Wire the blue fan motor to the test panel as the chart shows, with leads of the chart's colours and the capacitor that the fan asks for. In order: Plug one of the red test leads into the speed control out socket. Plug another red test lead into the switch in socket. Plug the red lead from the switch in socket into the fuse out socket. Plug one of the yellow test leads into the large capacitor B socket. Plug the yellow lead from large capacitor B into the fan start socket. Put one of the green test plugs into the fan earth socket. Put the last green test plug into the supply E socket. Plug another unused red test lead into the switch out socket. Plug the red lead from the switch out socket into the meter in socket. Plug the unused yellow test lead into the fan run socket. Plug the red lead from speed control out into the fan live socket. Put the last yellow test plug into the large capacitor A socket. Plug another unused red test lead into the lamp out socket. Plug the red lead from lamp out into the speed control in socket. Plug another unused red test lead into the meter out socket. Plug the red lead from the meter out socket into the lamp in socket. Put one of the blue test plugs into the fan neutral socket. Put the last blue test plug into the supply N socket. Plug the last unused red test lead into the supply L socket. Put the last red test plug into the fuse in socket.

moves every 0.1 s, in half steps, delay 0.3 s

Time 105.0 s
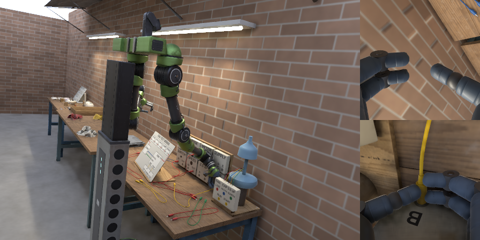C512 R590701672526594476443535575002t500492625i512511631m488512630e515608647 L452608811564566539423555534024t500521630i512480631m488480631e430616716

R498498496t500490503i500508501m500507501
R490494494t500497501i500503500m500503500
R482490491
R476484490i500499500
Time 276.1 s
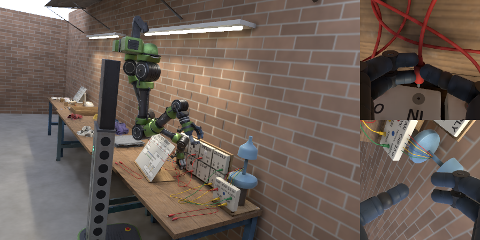C512 R545608620570566527520445581025t500479630i512520631m488520631e456616661 L531701743521598493454516587002t500509626i512490632m488489631e452608755

hold
hold
L506498507499498502500
L515496512496498505500
L523496517495498507500
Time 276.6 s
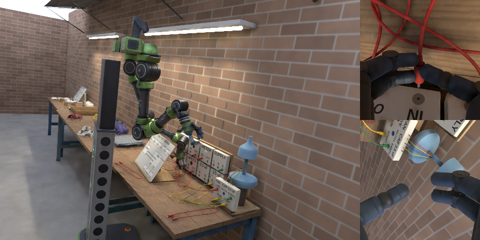C512 R545608620570566527520445581025t500479630i512520631m488520631e456616661 L531701743521598493454516587002t500509626i512490632m488489631e451608755

L525496518495498507500
L521496517
L517496513
L511498511
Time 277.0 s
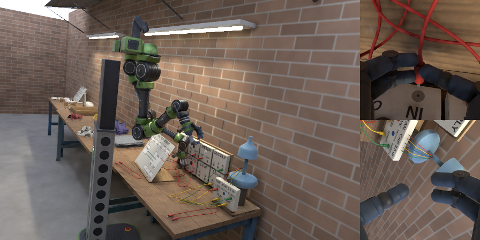C512 R545608620570566527520445581025t500479630i512520631m488520631e456616661 L534701745518598491453517587002t500509626i512490632m488489631e457606755

L510498508
L509498510
L511498511
L515498512
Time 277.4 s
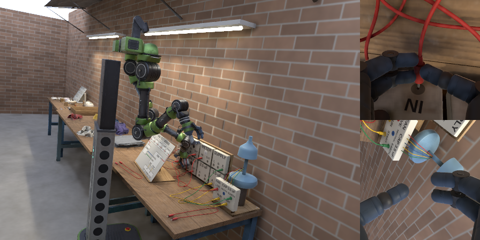C512 R545608620570566527520445581025t500479630i512520631m488520631e456616661 L537701747517598491452517586002t500509626i512490632m488489631e460604755

L520498514501500498500t500486490i500515490
L523498517t500484489i500517489m500517489
L525496520501500496500t500482486i500518487m500519487
L521496517t500482485i500519486m500520486
